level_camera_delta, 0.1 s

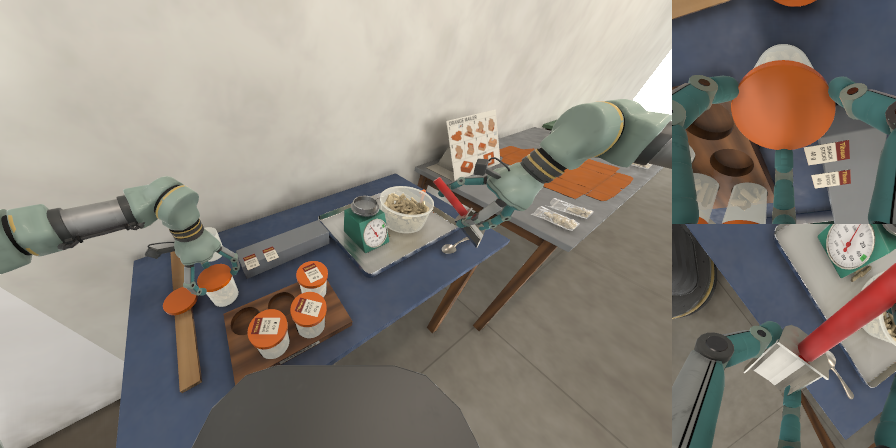R 290 321 394, -43 89 18, 50 7 86, 89, tips 0 -11 147, 68 41 144, -54 42 145. L -324 487 366, 0 100 0, -73 0 68, 77, tips 0 46 146, 41 -23 146, -40 -23 146. Base. Head 0 40. Camera 1368, 0 65 76, 100 0 0

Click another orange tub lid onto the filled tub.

R500500500500500500485t500522486i498490502m505479502 L500511500500500500485t500483496i478515494m521513495 B500500500 E500500
